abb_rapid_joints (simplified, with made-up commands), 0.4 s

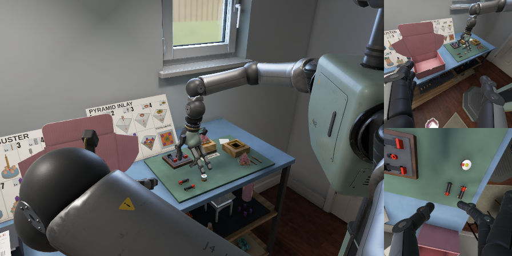R joints 67 59 -76 103 -79 -15 -17, 515 -314 121, 12 5 -99, -84 53 -8, 45, tips 0 -37 145, 23 103 129, 0 26 147, -23 103 129. L joints 75 63 -55 89 -71 41 136, 580 235 418, 13 -86 -49, -99 -15 -1, 126, tips 0 76 145, 23 -74 147, 0 -74 147, -23 -74 147. Torso joints 871. Base. Camera 378 641 750, 11 -89 -44, -99 -13 2
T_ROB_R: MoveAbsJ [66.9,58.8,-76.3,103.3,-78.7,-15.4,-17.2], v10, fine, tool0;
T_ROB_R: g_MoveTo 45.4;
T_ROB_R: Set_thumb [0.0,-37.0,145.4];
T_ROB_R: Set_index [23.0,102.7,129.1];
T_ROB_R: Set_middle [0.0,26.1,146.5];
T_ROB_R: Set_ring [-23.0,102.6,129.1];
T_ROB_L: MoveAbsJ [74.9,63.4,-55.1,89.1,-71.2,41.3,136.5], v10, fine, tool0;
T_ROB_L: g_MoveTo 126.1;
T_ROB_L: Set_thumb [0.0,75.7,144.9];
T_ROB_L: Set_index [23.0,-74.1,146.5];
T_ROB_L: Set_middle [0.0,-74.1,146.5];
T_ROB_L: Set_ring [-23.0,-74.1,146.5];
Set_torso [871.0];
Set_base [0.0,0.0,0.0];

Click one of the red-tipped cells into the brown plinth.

T_ROB_R: MoveAbsJ [72.9,49.4,-92.2,90.5,-74.7,-11.5,-1.3], v200, fine, tool0;
T_ROB_R: g_MoveTo 16.1;
T_ROB_R: Set_thumb [0.0,-24.7,143.6];
T_ROB_R: Set_index [23.0,100.6,130.1];
T_ROB_R: Set_middle [0.0,15.9,143.4];
T_ROB_R: Set_ring [-23.0,100.6,130.2];
T_ROB_L: MoveAbsJ [74.8,63.6,-55.0,89.4,-71.1,41.4,136.6], v10, fine, tool0;
Set_base [-0.1,0.1,0.0];
